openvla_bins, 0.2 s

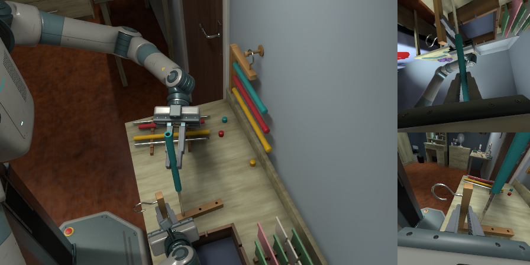R -110 237 1034, -30 -30 90, 93 -30 20, 19. L -67 85 905, -4 91 -41, 100 1 -9, 18. Base. Camera 1029, -6 -67 -74

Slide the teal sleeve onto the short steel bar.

128 128 128 128 128 128 0 130 149 152 128 128 128 0 128 128 128
